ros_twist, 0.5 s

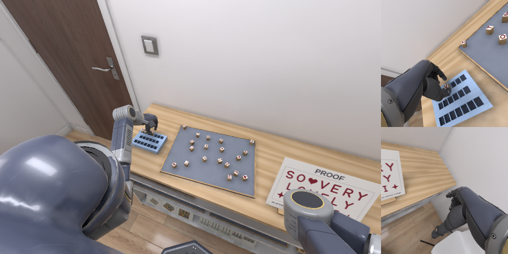R 334 -443 257, 0 0 -100, 68 -73 0, 72, tips 15 -12 123, 15 106 124, 6 44 75, -10 40 66, -22 39 60. L 465 509 71, 0 0 -100, -99 -14 0, 11, tips 15 -28 124, 15 -66 125, 7 -43 72, -10 -40 65, -22 -40 56. Base. Head 32 47. Camera 101 44 701, 58 36 -73, 53 -85 0

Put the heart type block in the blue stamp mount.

right_twist: {linear: {x: 0.000, y: 0.000, z: 0.000}, angular: {x: 0.00, y: 0.00, z: 0.00}}
right_gripper: {position: 0.072}
right_thumb: {thumb_x: 0.000, thumb_y: 0.000, thumb_z: 0.000}
right_index: {index_x: 0.000, index_y: 0.000, index_z: 0.000}
right_middle: {middle_x: 0.000, middle_y: 0.000, middle_z: 0.000}
right_ring: {ring_x: 0.000, ring_y: 0.000, ring_z: 0.000}
right_little: {little_x: 0.000, little_y: 0.000, little_z: 0.000}
left_twist: {linear: {x: 0.014, y: -0.228, z: 0.012}, angular: {x: 0.00, y: -0.01, z: -1.11}}
left_gripper: {position: 0.012}
left_thumb: {thumb_x: 0.000, thumb_y: 0.000, thumb_z: 0.000}
left_index: {index_x: 0.000, index_y: 0.000, index_z: 0.000}
left_middle: {middle_x: 0.000, middle_y: -0.001, middle_z: 0.002}
left_ring: {ring_x: 0.000, ring_y: 0.000, ring_z: 0.000}
left_little: {little_x: 0.001, little_y: 0.000, little_z: 0.005}
cmd_vel: {linear: {x: 0.000, y: 0.000}, angular: {z: 0.000}}
head: {pan: 0.00, tilt: 0.00}
